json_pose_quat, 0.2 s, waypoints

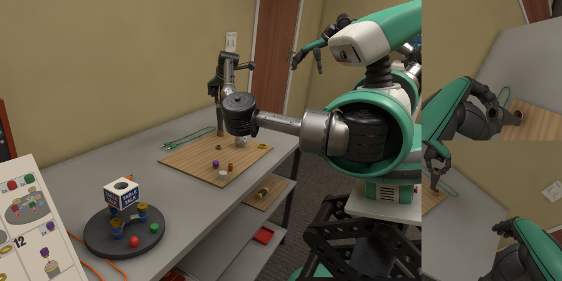R 396 -377 300, 0 0 -100, 100 0 0, 96, tips 15 -12 123, 21 106 124, 4 106 125, -13 107 122, -28 104 102. L 640 -89 159, 0 -1 -100, -77 63 0, 21, tips 15 -27 124, 24 -62 125, 7 -64 125, -10 -40 59, -21 -39 54. Base. Camera 21 890 496, 51 -76 -40, -82 -57 4
{"right": {"position": [0.396, -0.377, 0.300], "rotation": [0.001, -0.707, -0.707, 0.000], "gripper": 0.096, "thumb": [0.015, -0.012, 0.123], "index": [0.021, 0.106, 0.124], "middle": [0.004, 0.106, 0.125], "ring": [-0.013, 0.107, 0.122], "little": [-0.028, 0.104, 0.102]}, "left": {"position": [0.640, -0.089, 0.159], "rotation": [0.003, 0.429, -0.903, 0.002], "gripper": 0.021, "thumb": [0.015, -0.027, 0.124], "index": [0.024, -0.062, 0.125], "middle": [0.007, -0.064, 0.125], "ring": [-0.010, -0.040, 0.059], "little": [-0.021, -0.039, 0.054]}, "base": [0.000, 0.000, 0.000]}

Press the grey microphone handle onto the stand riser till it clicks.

{"right": {"position": [0.396, -0.376, 0.300], "rotation": [0.000, -0.707, -0.707, 0.000]}, "left": {"position": [0.629, -0.039, 0.175], "rotation": [0.003, 0.452, -0.892, 0.002], "gripper": 0.007, "thumb": [0.016, -0.043, 0.119], "index": [0.023, -0.054, 0.122], "middle": [0.006, -0.055, 0.122], "ring": [-0.010, -0.041, 0.057], "little": [-0.021, -0.040, 0.052]}}
